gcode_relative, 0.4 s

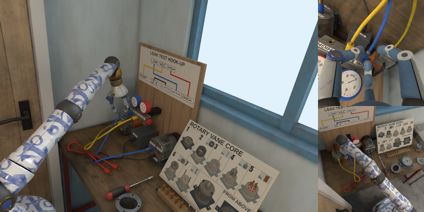R 684 164 1012, 21 -12 -97, 18 98 -8, 33, tips 0 -24 146, 21 12 146, -25 5 146. Base. Camera -35 -638 1536, 72 56 -41, 65 -75 10

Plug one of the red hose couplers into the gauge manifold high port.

G91 G1 X-51.4 Y-6.5 Z10.4 A1.0 B6.0 C-6.1 S32.8
M100 (middle) 1.6 4.5 0.4
M100 (base) 0.0 0.0 0.1
